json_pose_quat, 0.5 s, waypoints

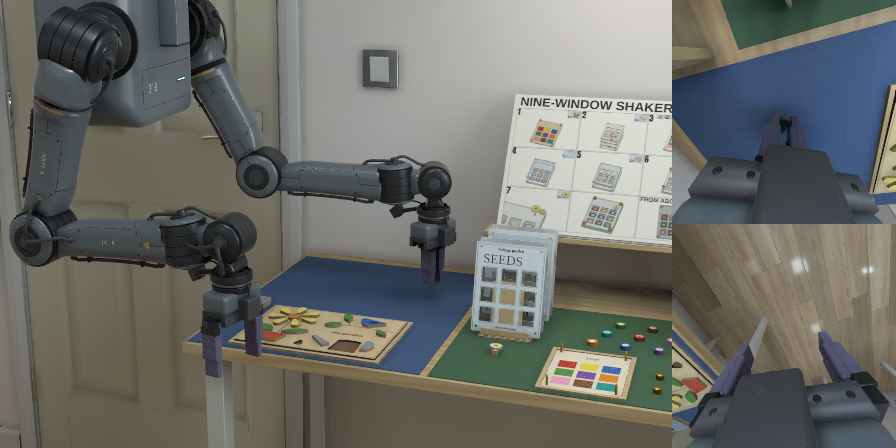R 300 -280 64, 0 0 -100, -34 -94 0, 94. L 551 267 49, 0 0 -100, -52 -85 0, 14. Base. Camera 835 -1776 720, -23 94 -26, 97 23 0
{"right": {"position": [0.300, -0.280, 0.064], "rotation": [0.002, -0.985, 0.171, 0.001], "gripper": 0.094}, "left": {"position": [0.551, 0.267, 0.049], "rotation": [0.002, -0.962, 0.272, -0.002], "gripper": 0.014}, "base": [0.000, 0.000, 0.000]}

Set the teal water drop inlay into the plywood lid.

{"right": {"position": [0.300, -0.280, 0.065]}, "left": {"position": [0.454, 0.114, 0.053], "rotation": [0.001, -0.852, 0.523, 0.000], "gripper": 0.000}}
